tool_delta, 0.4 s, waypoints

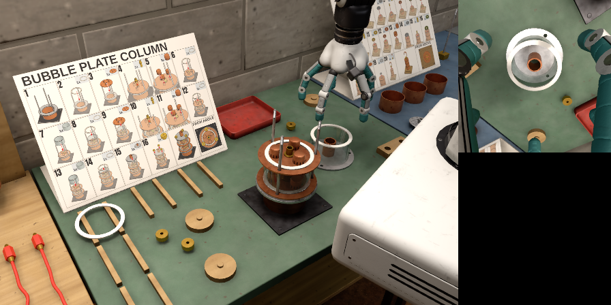R 251 519 898, 0 100 0, -56 0 83, 145, tips 0 -80 147, 77 -25 147, 48 65 147, -47 65 147, -77 -25 147. Base. Camera 679, 0 60 80, 100 0 0

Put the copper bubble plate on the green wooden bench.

R542485429501500500501t500500500i500500500m500500500r500500500l499500500
